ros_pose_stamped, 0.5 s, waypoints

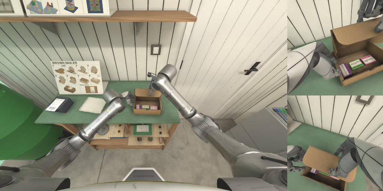R 629 -44 189, -17 35 -92, 98 -7 -20, 30, tips 13 19 134, 16 83 135, 7 47 80, -11 44 71. L 605 81 87, -3 -43 -90, -100 5 1, 12, tips 15 -31 134, 16 -71 136, 7 -47 80, -11 -43 71. Base. Head 0 48. Camera 130 0 696, 67 0 -74, 0 -100 0
right_pose: {position: {x: 0.6289, y: -0.0438, z: 0.1892}, orientation: {x: -0.728, y: -0.656, z: -0.057, w: 0.191}}
right_gripper: {position: 0.0297}
right_thumb: {thumb_x: 0.0134, thumb_y: 0.0189, thumb_z: 0.1339}
right_index: {index_x: 0.0164, index_y: 0.0828, index_z: 0.1348}
right_middle: {middle_x: 0.0069, middle_y: 0.0468, middle_z: 0.0802}
right_ring: {ring_x: -0.0109, ring_y: 0.0438, ring_z: 0.0709}
left_pose: {position: {x: 0.6046, y: 0.0815, z: 0.0874}, orientation: {x: 0.672, y: -0.707, z: 0.147, w: 0.163}}
left_gripper: {position: 0.0121}
left_thumb: {thumb_x: 0.0153, thumb_y: -0.0305, thumb_z: 0.1341}
left_index: {index_x: 0.0160, index_y: -0.0712, index_z: 0.1355}
left_middle: {middle_x: 0.0066, middle_y: -0.0465, middle_z: 0.0798}
left_ring: {ring_x: -0.0107, ring_y: -0.0432, ring_z: 0.0712}
base: {forward: 0.0000, left: 0.0000, turn_left: 0.000}
head: {pan: 0.000, tilt: 0.837}

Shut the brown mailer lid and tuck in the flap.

right_pose: {position: {x: 0.6015, y: -0.0417, z: 0.1444}, orientation: {x: -0.709, y: -0.680, z: -0.175, w: 0.066}}
right_gripper: {position: 0.0094}
right_thumb: {thumb_x: 0.0138, thumb_y: 0.0262, thumb_z: 0.1326}
right_index: {index_x: 0.0169, index_y: 0.0750, index_z: 0.1343}
right_middle: {middle_x: 0.0069, middle_y: 0.0468, middle_z: 0.0748}
right_ring: {ring_x: -0.0109, ring_y: 0.0449, ring_z: 0.0656}
left_pose: {position: {x: 0.6047, y: 0.0820, z: 0.0759}, orientation: {x: 0.675, y: -0.705, z: 0.137, w: 0.168}}
left_gripper: {position: 0.0206}
left_thumb: {thumb_x: 0.0152, thumb_y: -0.0301, thumb_z: 0.1346}
left_index: {index_x: 0.0113, index_y: -0.0880, index_z: 0.1371}
left_middle: {middle_x: 0.0065, middle_y: -0.0465, middle_z: 0.0799}
left_ring: {ring_x: -0.0107, ring_y: -0.0432, ring_z: 0.0713}
base: {forward: 0.0000, left: -0.0001, turn_left: 0.000}
